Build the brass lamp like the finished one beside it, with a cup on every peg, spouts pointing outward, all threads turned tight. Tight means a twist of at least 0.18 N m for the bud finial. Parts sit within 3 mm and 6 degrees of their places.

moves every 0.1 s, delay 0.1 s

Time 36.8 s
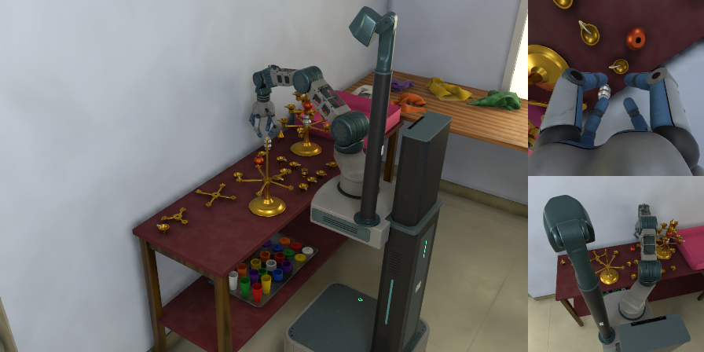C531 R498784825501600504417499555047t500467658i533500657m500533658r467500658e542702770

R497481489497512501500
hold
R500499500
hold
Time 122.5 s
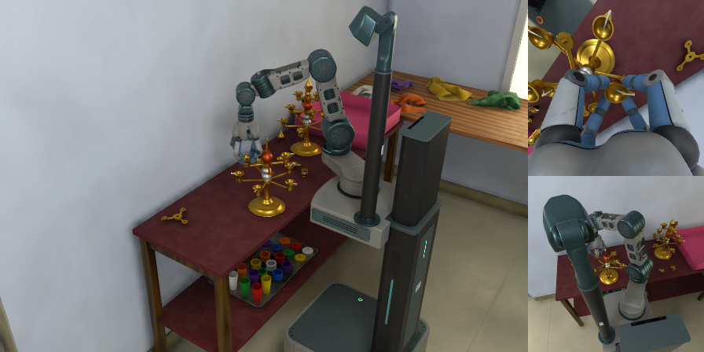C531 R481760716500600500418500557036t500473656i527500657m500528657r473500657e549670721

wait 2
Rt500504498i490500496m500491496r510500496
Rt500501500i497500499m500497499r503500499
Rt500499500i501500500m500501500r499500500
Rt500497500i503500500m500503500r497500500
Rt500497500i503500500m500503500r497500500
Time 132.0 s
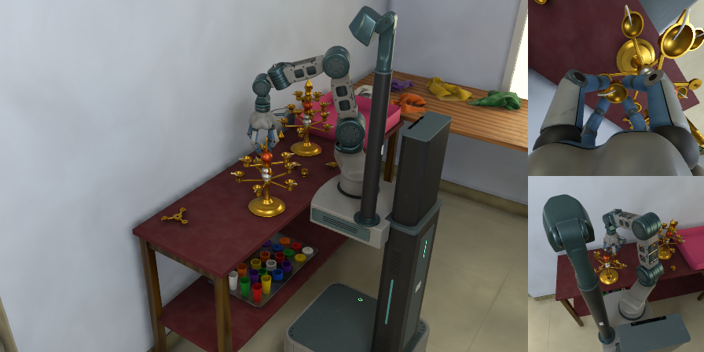C531 R497760739500600499443499418035t500473657i527500657m500528657r473500657e563670729

Rt500497500i503500500m500503500r497500500
Rt500496500i504500500m500504500r496500500
hold
Rt500498500m500501500
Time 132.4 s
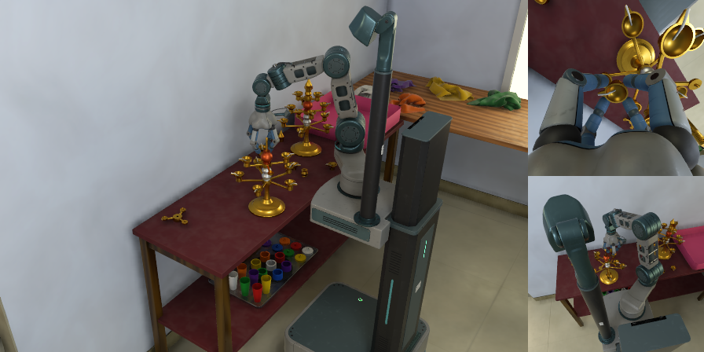C531 R497760739500600499443499418043t500470657i531500657m500531657r469500657e563670729

Rt500499500m500501500
Rt500499500i501500500r499500500
hold
R500497500500501500500t500499500
R500485500
R502472502500503500500
R507467510500509500500
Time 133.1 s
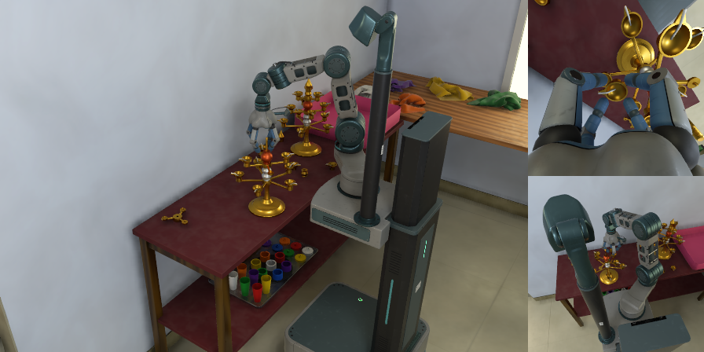C531 R496758739500600499442499419046t500467657i533500657m500533657r467500657e564669728

R512470521500516500500
R519483534500523500500
R526498544500528499500e516501509
R528511546500532499500
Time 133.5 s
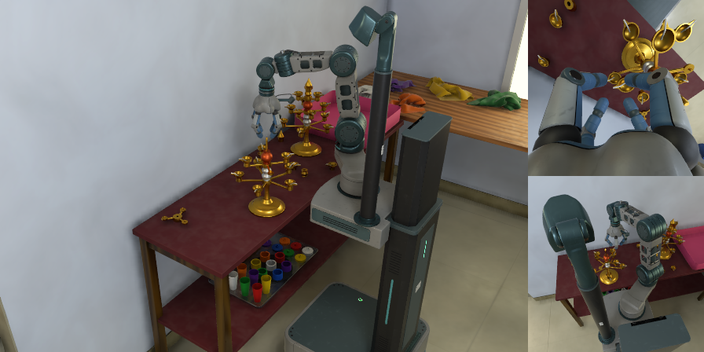C531 R502746748499600499426499433046t500467657i533500657m500533657r467500657e570668729

R527520545500535500500
R523526541500536500500
R522530539501536499500
R522534536501537499500
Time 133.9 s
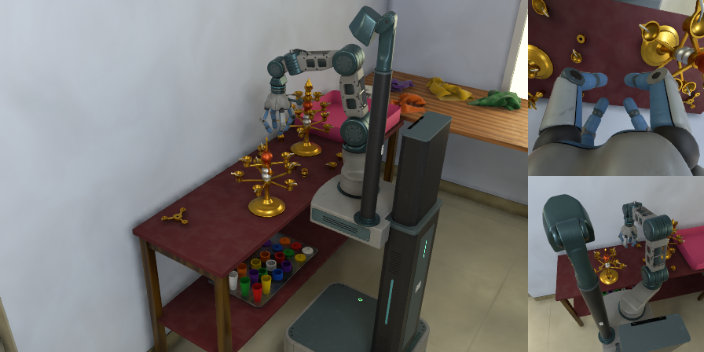C531 R513754766499600499403499477046t500467657i533500657m500533657r467500657e574669734

R520537533501537500500
R518540531501537500500
R517542529501536500500
R515544527501536500500
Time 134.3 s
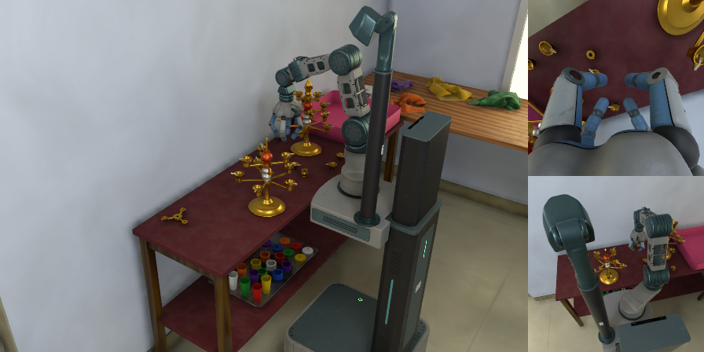C531 R522769781500600499405500532046t500467657i533500657m500533657r467500657e572672740

R515546525500535500500
R514550523500533501500e489520529
R512552522501531501500e489523529
R511547518501525500500
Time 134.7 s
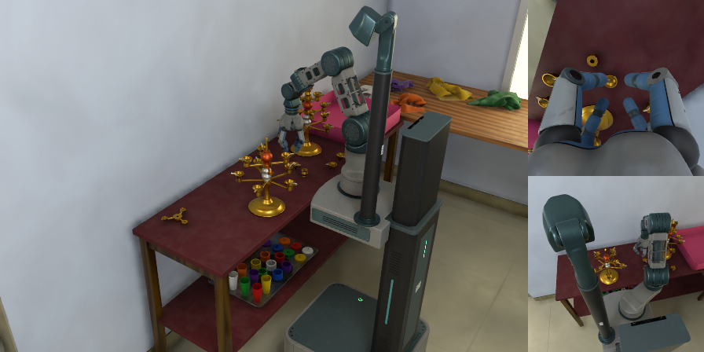C531 R528789792500600499433501574046t500467657i533500657m500533657r467500657e566678752

R507539513501519500500
R503523507501510500500
hold
R500500500
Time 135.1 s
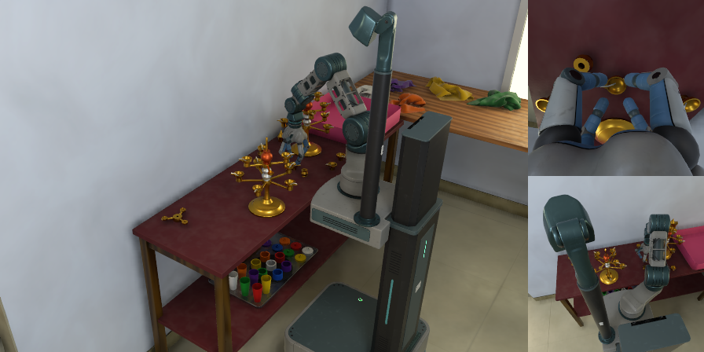C531 R532806798500600499457501590046t500467657i533500657m500533657r467500657e562686761

hold
hold
R500507500
R500514501
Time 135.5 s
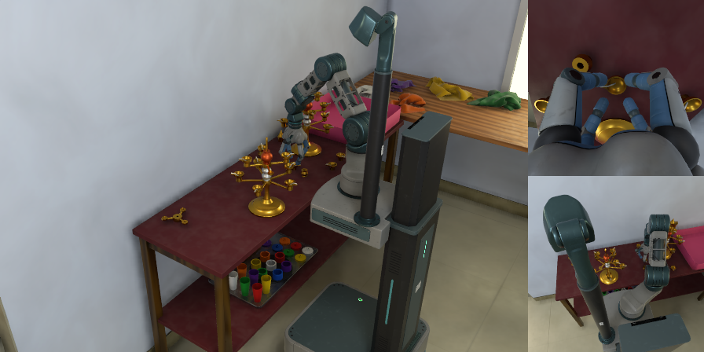C531 R532806798500600500457500590046t500467657i533500657m500533657r467500657e562686761

R499516501
R499512500t500505500i495500500m500495500r505500500
R500507500
R500503500r505500500
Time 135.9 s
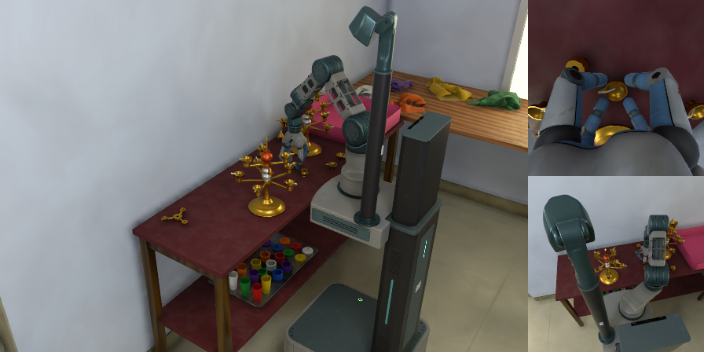C531 R532812798500600500457500590045t500468657i532500657m500532657r468500657e560689764

R500501500t500505500i495500500m500495500r505500500
Rt500501499i498500499m500498499r502500499
Rt500504498i493500497m500493497r507500497
R500501500t500507497i489500495m500488495r512500495
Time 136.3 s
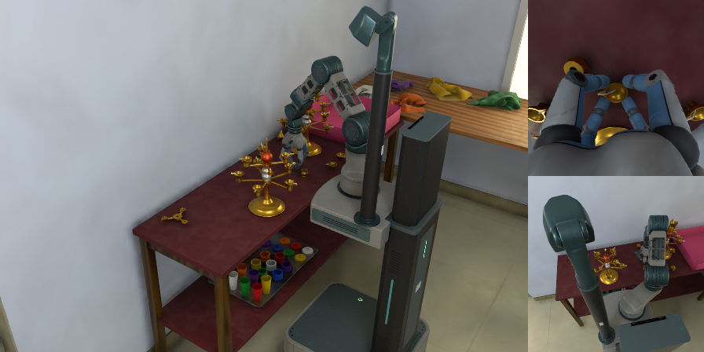C531 R532812798500600500457500590037t500472658i528500658m500529658r472500658e559690764

R500498500t500508497i487500495m500487495r513500495
R500484498
R500469494r512500495
R498455483
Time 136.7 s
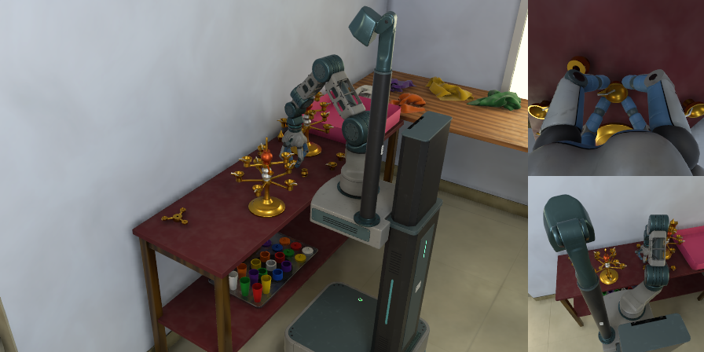C531 R532810798500600500457500590036t500473657i527500657m500527657r473500657e560688763

R496448471500501500500
R495447462500504500500
R495449458500507500500
R495451455499512500500
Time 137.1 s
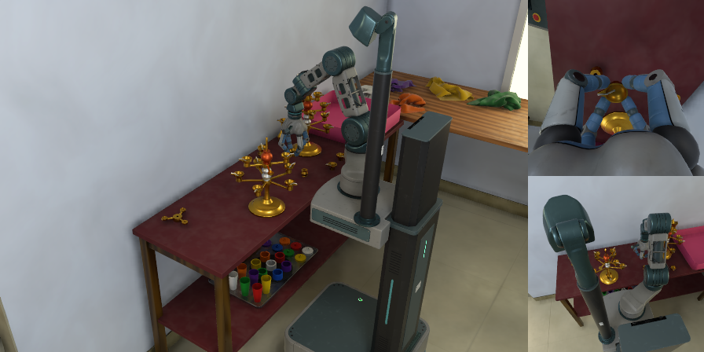C531 R530787785499600501461499592036t500473657i527500657m500527657r473500657e568676748

R495452453499515500500e530485463
R495454451499518499500
R495456450499519499500
R494459448499520500500
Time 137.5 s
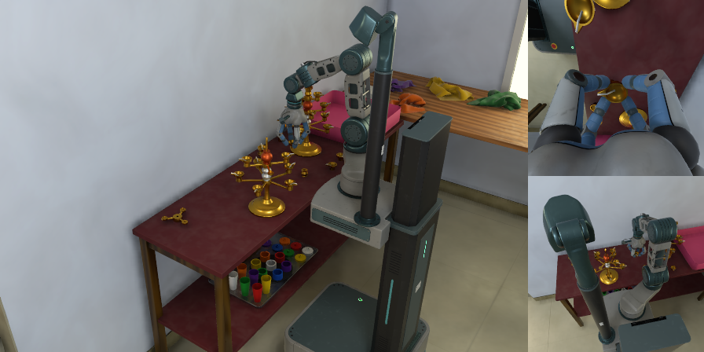C531 R528767765499600501483499598036t500473657i527500657m500527657r473500657e580668731

R493461446499521500500
R494465444498522499500
R492468442498522499500
R491473440499521500500
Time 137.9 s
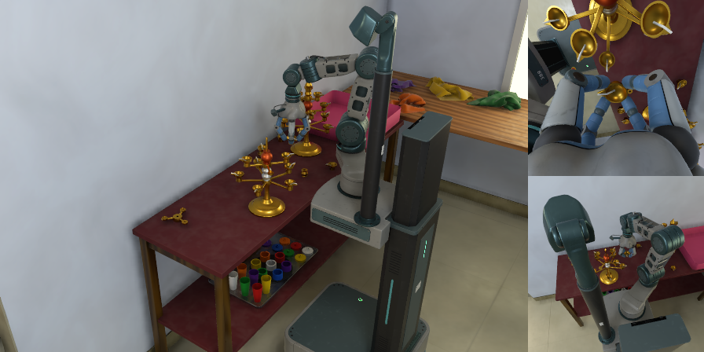C531 R525751742500600501513499599036t500473657i527500657m500527657r473500657e592668723

R491479437499521500500
R488488436499520499500
R484498437499518499500
R477512443499516500500
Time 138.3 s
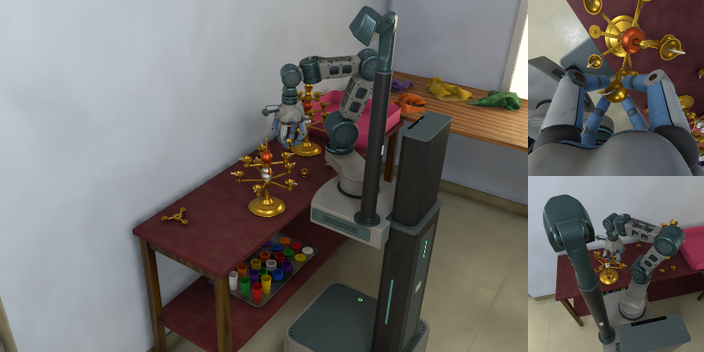C531 R520744716500600501542499591036t500473657i527500657m500527657r473500657e593671726

R471522454499514500500
R466525473499508500500
R467522490499504500500
R479513499
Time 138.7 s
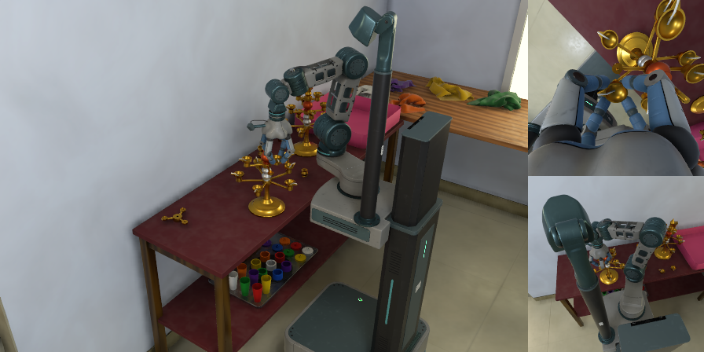C531 R509751701500600501555499583036t500473657i527500657m500527657r473500657e575669724

hold
R498500500
hold
hold
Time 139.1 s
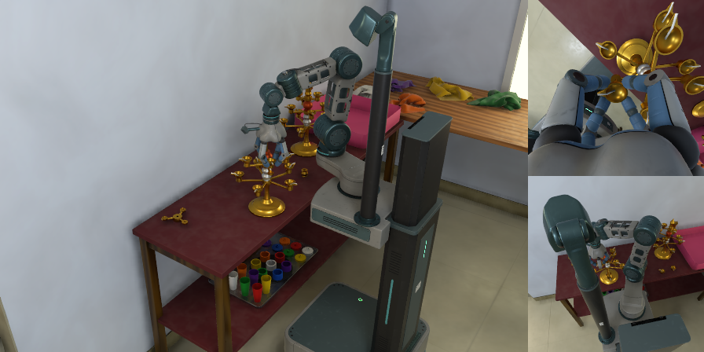C531 R504754701500600500556500583036t500473657i527500657m500527657r473500657e570668722

hold
hold
R500506499499501500500
R500511499499502499500
R499511500500502499500
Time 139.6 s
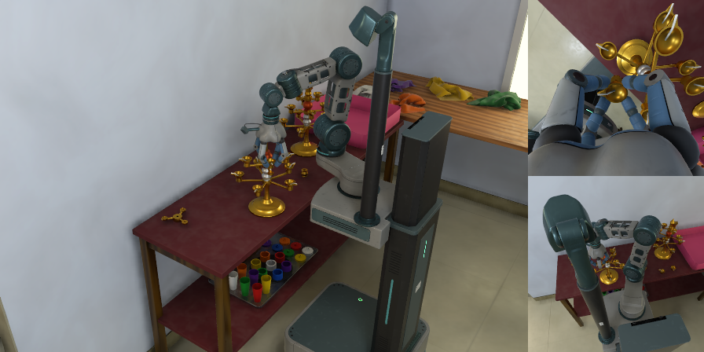C531 R504755701500600500557500582036t500473657i527500657m500527657r473500657e569668721

R499508500500501500500
R500507500
R500506501
R500504501
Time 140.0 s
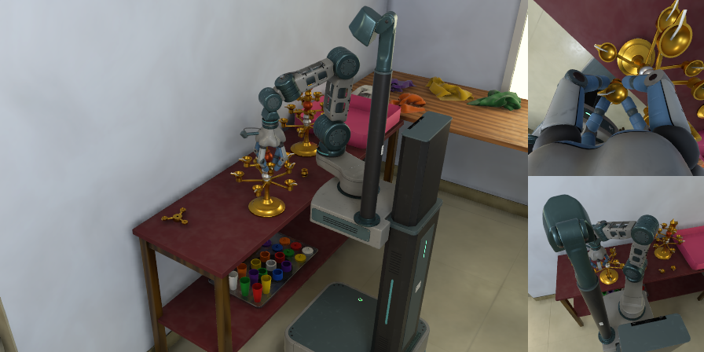C531 R504759701501600500558500581036t500473657i527500657m500527657r473500657e567668721

hold
R500500500
hold
hold
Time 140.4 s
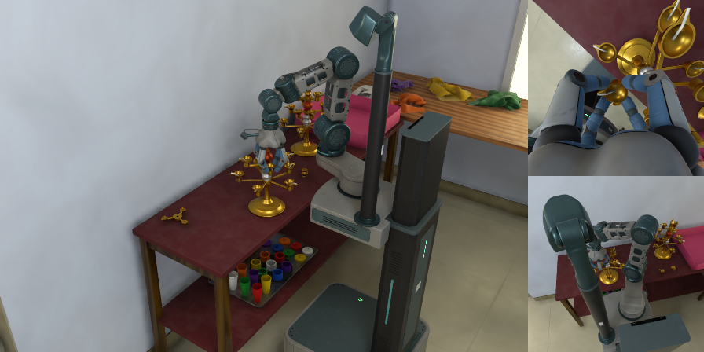C531 R503760701500600500558500581036t500473657i527500657m500527657r473500657e567668721

R499500500500502500500
R497500500500504500500
R497500499500504500500
hold
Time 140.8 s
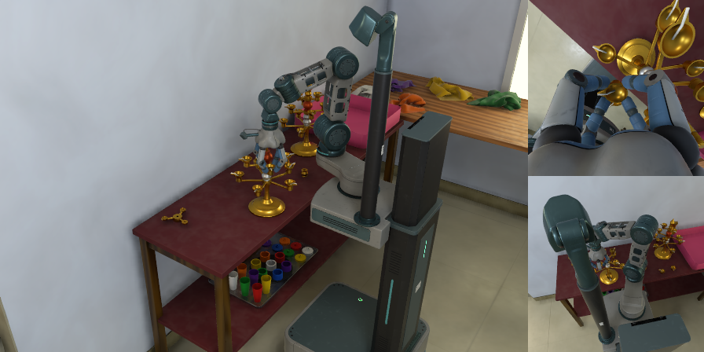C531 R503760701500600500561500579035t500473657i527500657m500527657r473500657e566668720

hold
Rt500505498i491500496m500491496r509500496
Rt500502499i497500499m500497499r503500499
Rt500499500i501500500m500501500r499500500
Rt500497500i503500500m500503500r497500500
Rt500497500i503500500m500503500r497500500
hold
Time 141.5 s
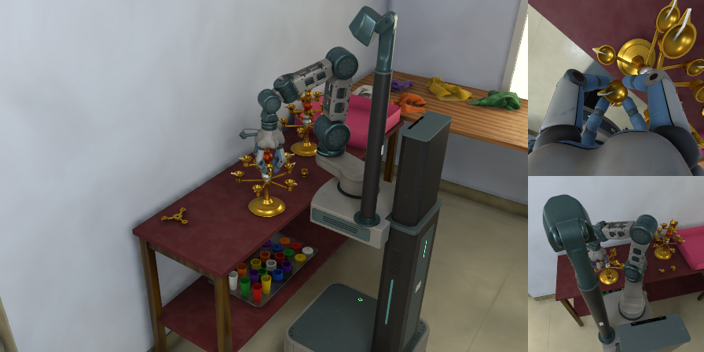C531 R503760701500600500562500578039t500471657i529500657m500529657r471500657e566668720

Ri502500500m500502500r498500500
Rt500499500i502500500r498500500
Rt500499500
R500499500t500499500m500501500
R500497500
R500486500
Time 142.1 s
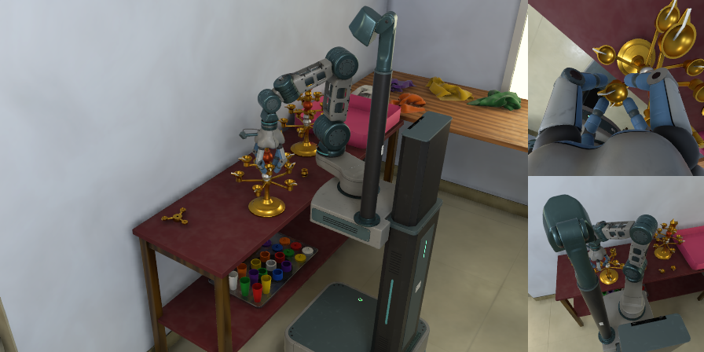C531 R503760701501600500562500578045t500468657i532500657m500532657r468500657e566668720

R495477499500499500500
R475483495500496500500e480499496
R453497491500490499500t500504500i496500500m500496500r505500500
R441508491500480499500
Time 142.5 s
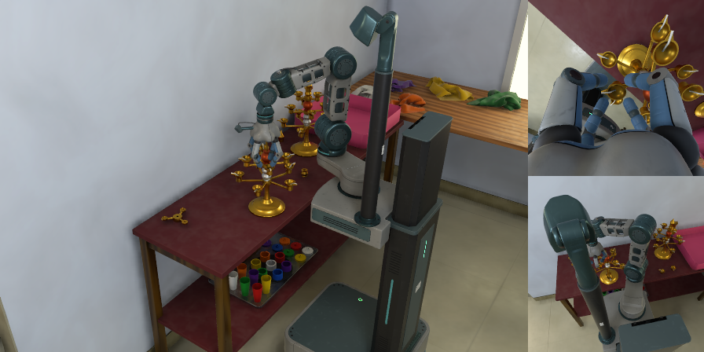C531 R499753700500600499560500580045t500468657i532500657m500532657r467500657e564668720

R440512493499472500500i496500500m500496500
R444515495499466501500t500499500i499500500m500499500r501500500
R447519497499463501500t500503499i495500498m500495498r505500498
R450523497499461501500t500502500i498500500m500498500r502500500
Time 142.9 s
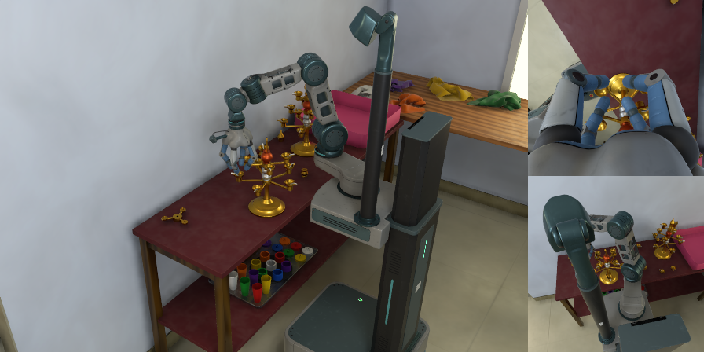C531 R471759697502600499520501598039t500471657i529500657m500529657r472500657e540671713

R452525497498460501500i496500499m500496499r504500499
R455527497498460502500t500504499i493500498m500493498r507500498
R457530497498460502500t500499501i502500501m500502501r499500501
R459532496498459502500t500502499i498500499m500498499r503500499
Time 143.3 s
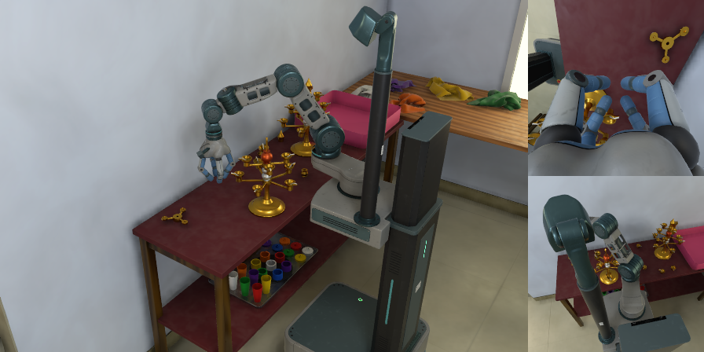C531 R452770696503600498463503593029t500475656i523500656m500523656r477500656e519679709

R461535496498459502500t500499501i503500502m500503502r496500502
R462538496498460502500
R464541495498461502500
R465544494498463502500e466544493
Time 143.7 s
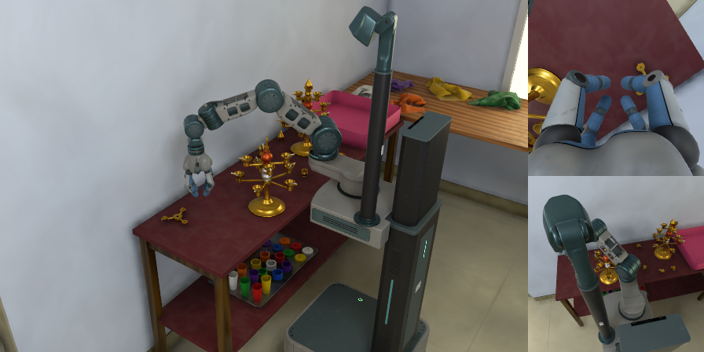C531 R437783695504600496422505562032t500474657i525500657m500525657r475500657e502693706

R467546493498465502500e468548492
R471544493499470502500
R477539493499477502500
R487523495499487501500
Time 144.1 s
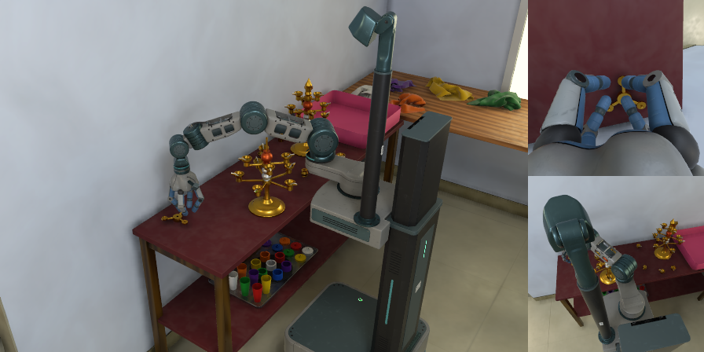C531 R422803692505600496401505513033t500474657i526500658m500526658r474500658e488712703

R495508499
R499500500
hold
hold
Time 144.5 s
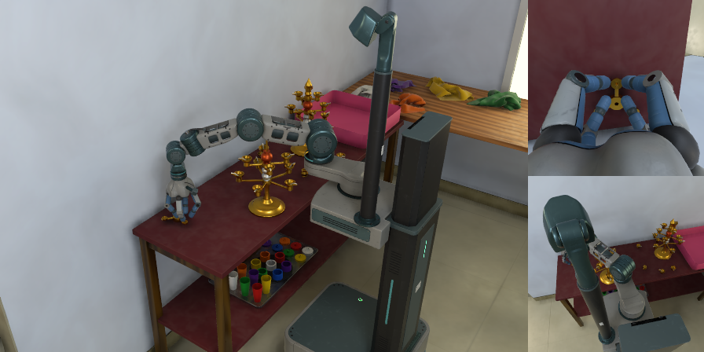C531 R420807691505600495400505505033t500474657i526500658m500526658r474500658e485718701

R499509500500500501500
R499517499
R500518499
R500512499t500505500i495500500m500495500r505500500
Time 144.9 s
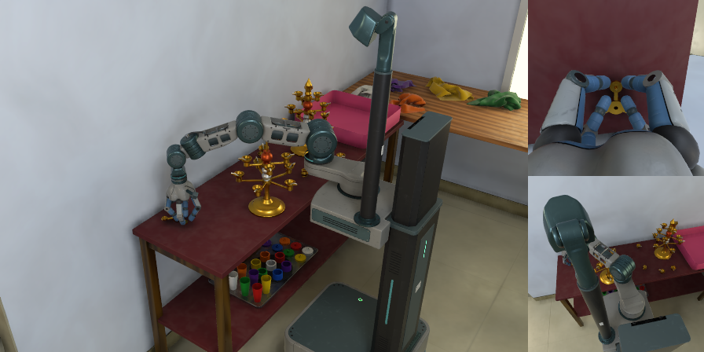C531 R420812691504600495400504505033t500474657i526500658m500526658r474500658e484720701

R501507500
R501504500t500505500i495500500m500495500r506500500
R500503500t500505500i495500500m500495500r506500500
R500502500t500501500i495500500m500495500r506500500
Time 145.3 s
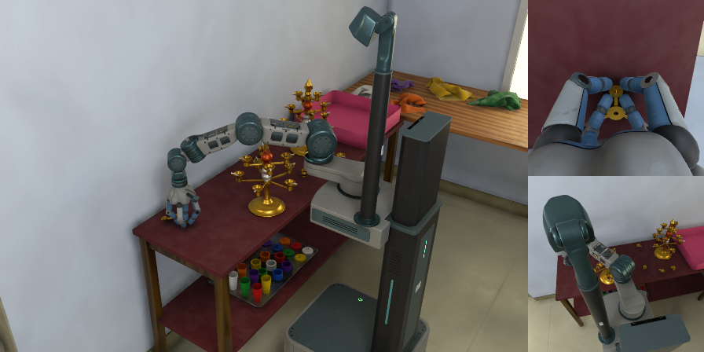C531 R420815691504600495400504505024t500479658i522500658m500521658r479500658e484722701

Rt500499500i500500499m500495500r506500500
Rt500506497i491500496m500492496r508500496
Rt500516492i476500487m500478487r522500487
Rt500524487i465500478m500467477r533500476
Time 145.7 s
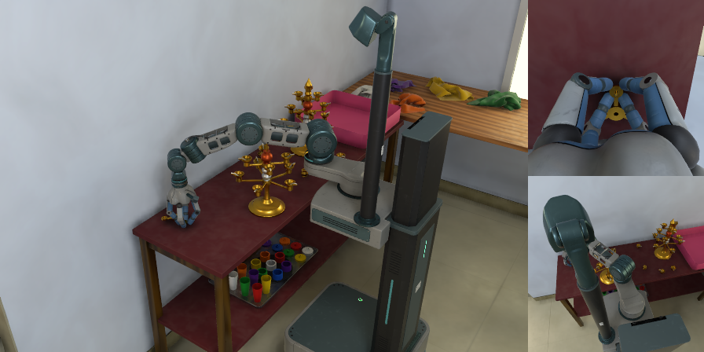C531 R420815691504600495400504505020t500480657i521500658m500519658r482500658e484722701

Rt500519489i470500481m500471481r529500480
Rt500519489i470500481
R500497500501501501500t500520489i469500480m500470480r530500480
R500485500504500503500i468500480
R502469500506500505500i468500479m500469479r531500479
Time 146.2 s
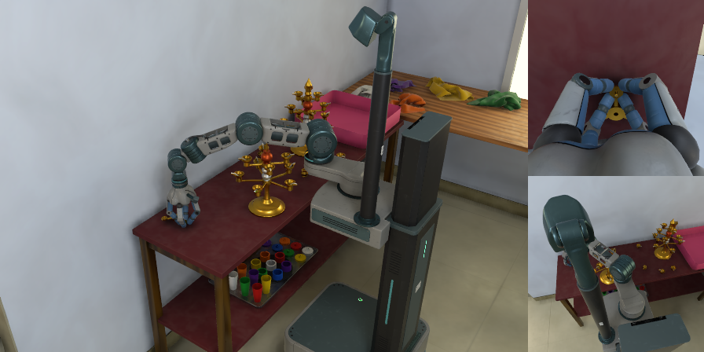C531 R420815690503600496400503506017t500481656i519500657m500518657r483500657e484721700

R508452503504503504500t500523487i465500476m500466476r535500476
R515442507502508502500t500524486i463500474m500464474r536500474e524461508
R522440512501517500500
R528443513500525500500
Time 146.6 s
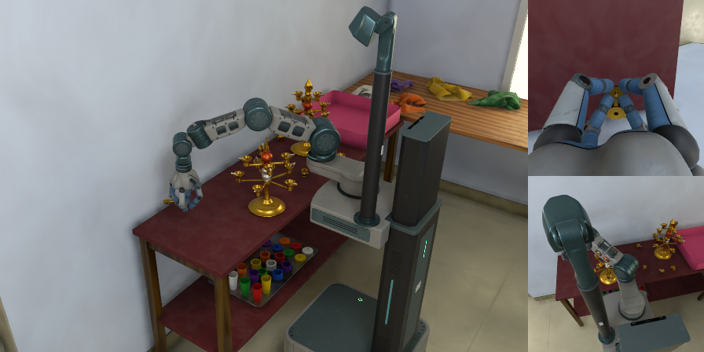C531 R423797692498600501401498511017t500482656i519500657m500518657r483500657e492708701

R531446513500530500500
R533448513500533499500
R534451513499535499500
R535453513499536499500
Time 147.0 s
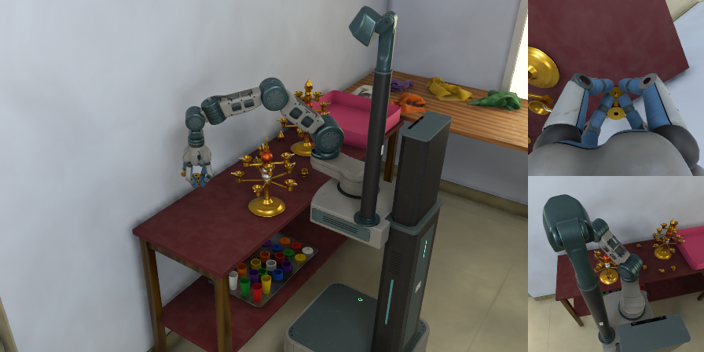C531 R436775697498600502413498550017t500482656i519500657m500518657r483500657e506691706

R537454513500536499500
R537455512500536499500
R539456512500537498500
R540458513500537498500
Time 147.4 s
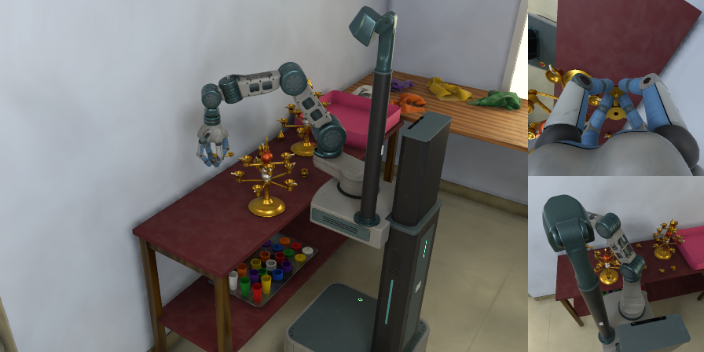C531 R453753703499600501455499590017t500482656i519500657m500518657r483500657e522679711

R542459513501535499500
R545461513501534499500
R550465514500532500500
R551471516500529501500i463501474m499464474r536501474
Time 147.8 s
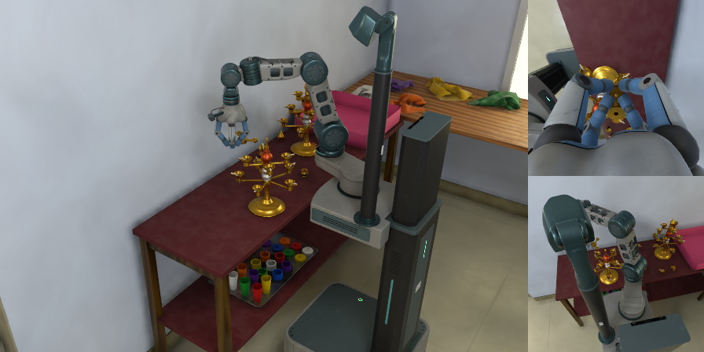C531 R471737708500600501505499600017t500482656i519500657m500518657r483500657e540671715

R546486517500522499500i463501474m499464474r536501474
R535501516500515496500i463501474m499464474r536501474
R519505511500508496500i463501474m499464474r536501474
Ri463501474m499464474r536501474
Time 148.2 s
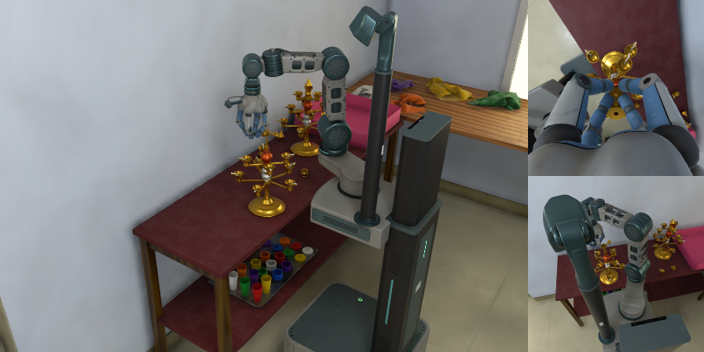C531 R488733714501600501533499595017t500482656i519500657m500518657r483500657e559668720

Ri463501474m499464474r536501474
R500500500i463502474m499464474r536502474
Ri463502474m499464474r536502474
Ri463502473m499464474r536502474
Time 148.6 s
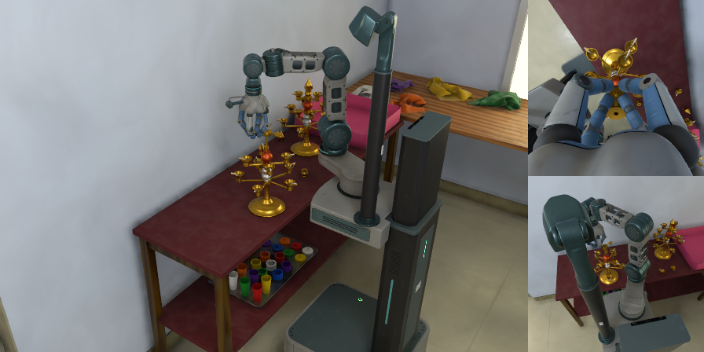C531 R489733715501600501533499594017t500482656i519500657m500518657r483500657e560668720

Ri463502473m499464474r536502474
Ri463502473m499464474r536502474
Ri463502474m499464474r536502474
Ri463502474m499464474r536502474
Ri463502474m499464474r536502474
R500501500i463502474m499464474r536502474
R500502500501500500500i463502474m499464474r536502474
R500504500i463502473m498464474r536502474
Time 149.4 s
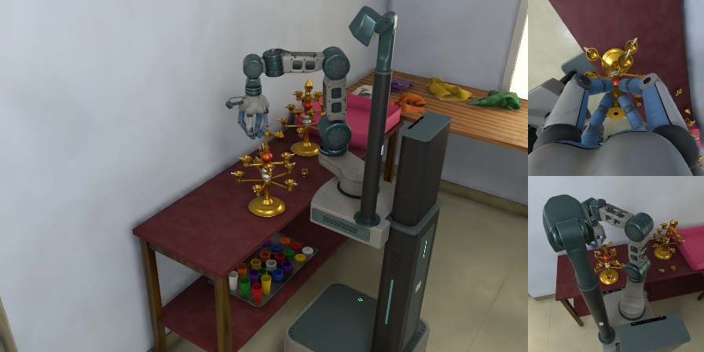C531 R489733715502600501534498594017t500482656i519500657m500518657r483500657e560668720

R500504499500500500500i463502473m498464474r536502474
R501505500i463502473m498464474r536502474
R501505500i463502473m498464473r536502474
R500505500i463502473m498464473r536502474e500501504
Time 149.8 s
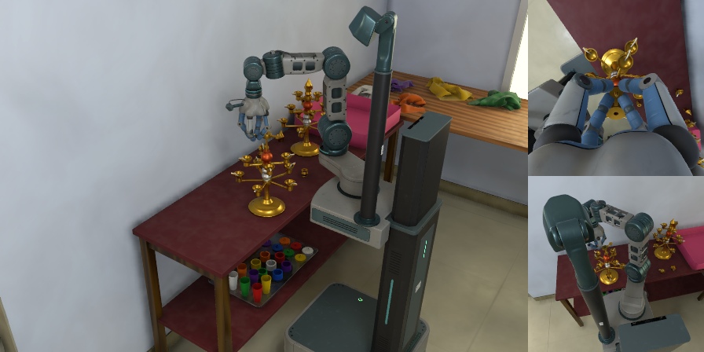C531 R489736715501600501534498594017t500482656i519500657m500518657r483500657e560668720

R500504500i463502473m498464473r536502474
R501502501i463502473m498464473r536502474
R500500499500500500500i463502473m498464473r536502474
Ri463502473m498464473r536502474
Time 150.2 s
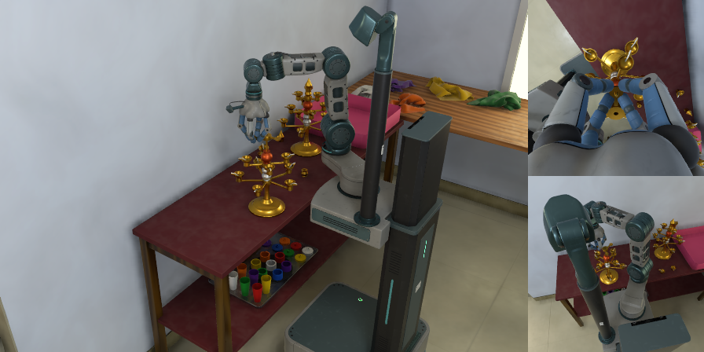C531 R489737715501600501533499594017t500482656i519500657m500518657r483500657e560668721

Ri463502473m498464473r536503474
R500503501i463503473m498464473r536503474
R500514500i463503473m498464473r536503474
R500523500i463503473m498464473r536503474
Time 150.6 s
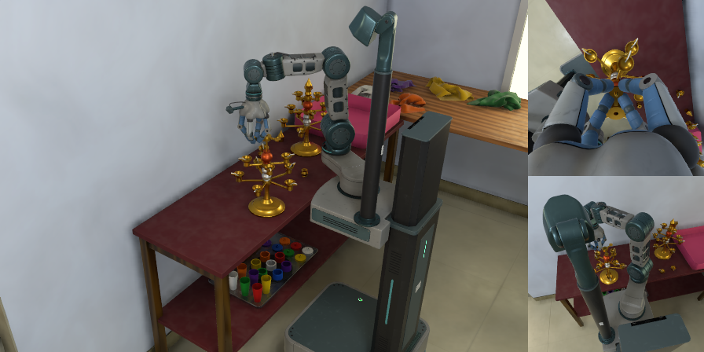C531 R489739715501600501534499594017t500482656i519500657m500518657r483500657e560668721

R500524500i463503473m498464473r536503474
R500521500500500500500t500516492i474502485m499475485r525502485
R500514500t500504498i494501497m500494497r506501497
R500508500t500498500i502500500m500502500r498500500
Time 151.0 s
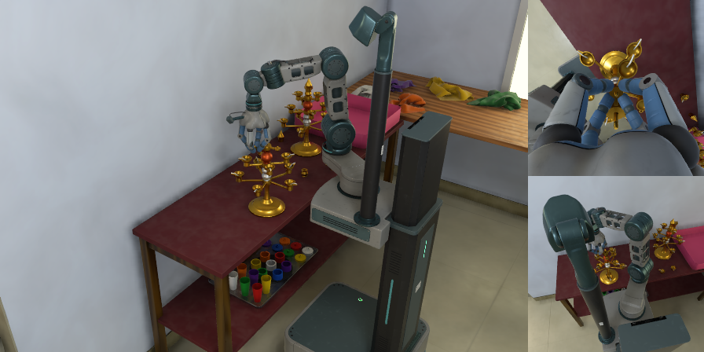C531 R489749715501600501534499594017t500482656i519500657m500518657r483500657e559668721

R500504500t500496500i504500500m500503500r497500500
Rt500494500i505500500m500506500r493500500
Rt500493501i506500500m500507500r492500500
Rt500496501i504500500m500505500r494500500
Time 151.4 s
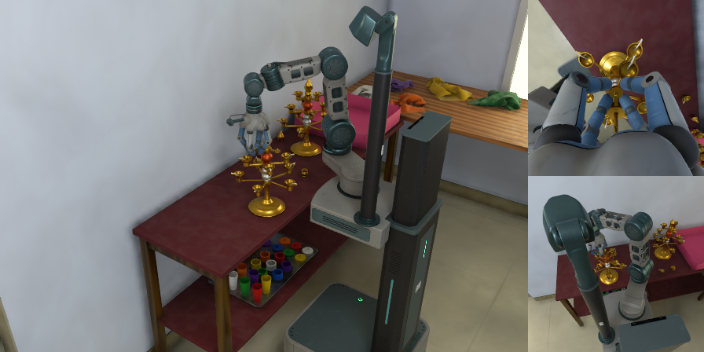C531 R489750715501600501534499594027t500476657i524500657m500523658r478500658e558668721

Ri502500500
hold
R500496500
R499481499
R500466500
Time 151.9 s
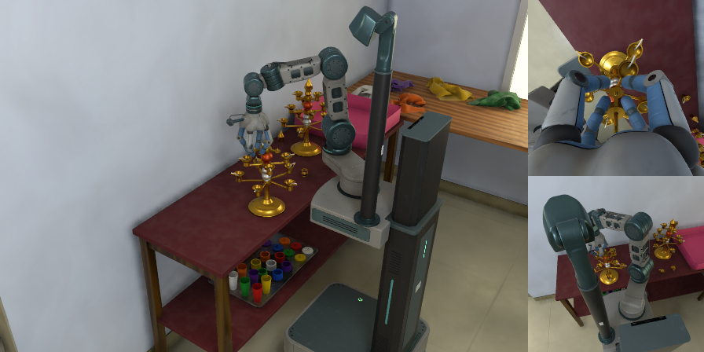C531 R489750715501600501534499594034t500474657i526500657m500526658r473500658e558668721

R508457504500500501500
R520460510t500494500i506500500m500507500r494500500
R537475518500500501500
R547494525500498501500
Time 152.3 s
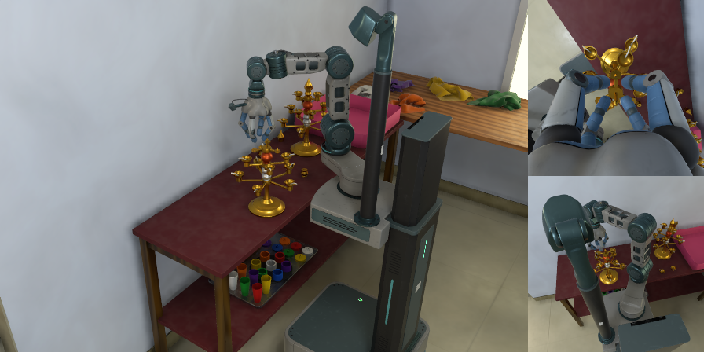C531 R493734716500600501534499594036t500473657i527500657m500527658r472500658e565668722

R552512530500493499500t500498500i503500500
R550524532500488498500
R545532532500483498500
R541537533500480498500
